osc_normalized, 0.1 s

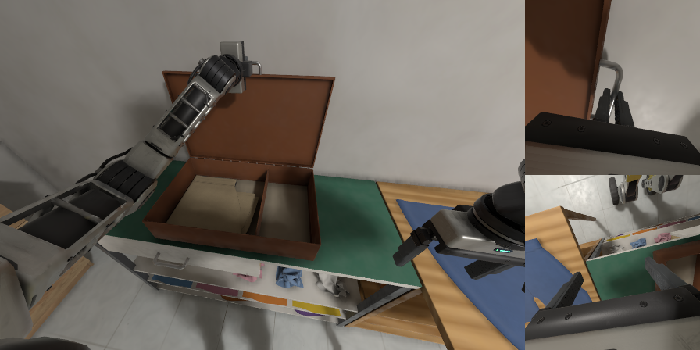R 300 -270 252, 0 0 -100, 0 100 0, 110. L 726 177 475, 100 -2 -4, 4 1 100, 10. Base. Head 10 42. Camera 123 15 579, 73 13 -67, 17 -98 0

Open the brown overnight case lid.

[0.000, 0.000, 0.000, 0.000, 0.000, 0.000, -1.00, 0.013, 0.000, -0.001, 0.000, 0.000, 0.000, 0.86, 0.000, 0.000, 0.000, 0.000, 0.000]
